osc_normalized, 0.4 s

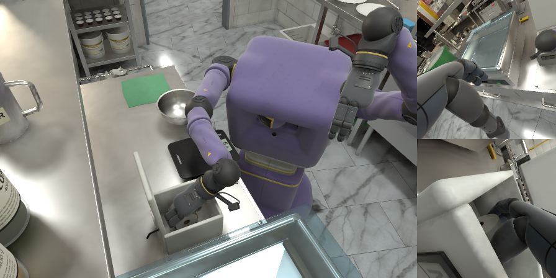R 740 -146 42, -14 -31 -94, 83 -55 6, 62, tips 16 2 106, 26 80 107, 7 80 107. L 544 164 352, 0 0 -100, -100 0 0, 83, tips 17 11 104, 26 -92 107, 7 -92 107. Camera 1113 85 798, -64 -27 -72, -39 92 0

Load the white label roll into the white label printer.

[0.001, 0.001, -0.028, 0.000, 0.000, 0.000, -0.09, 0.000, 0.000, 0.000, 0.000, -0.007, 0.000, 0.000, -0.010, 0.000, 0.000, 0.000, 0.000, 0.000, 0.000, 0.000, -1.00, 0.000, 0.000, 0.000, 0.000, 0.000, 0.000, 0.000, 0.000, 0.000]
